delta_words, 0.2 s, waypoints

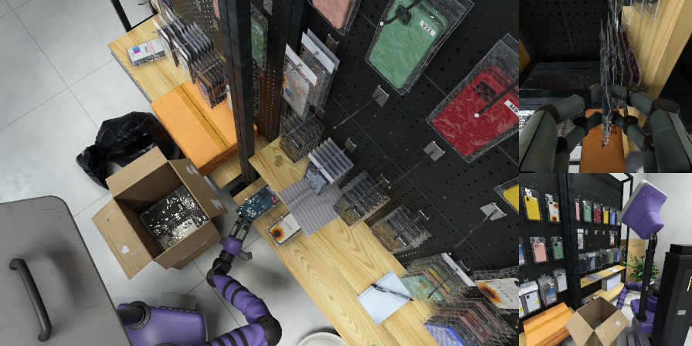R -49 1562 293, 45 0 89, 0 100 0, 6, tips 18 -10 146, 18 12 145, -18 11 147, -18 -11 146. Camera 1801, 0 95 30, 100 0 0

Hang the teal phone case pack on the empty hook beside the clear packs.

R up 4 near 2 tipnear 1 close 6t500528483i500464476m500459471r500538474
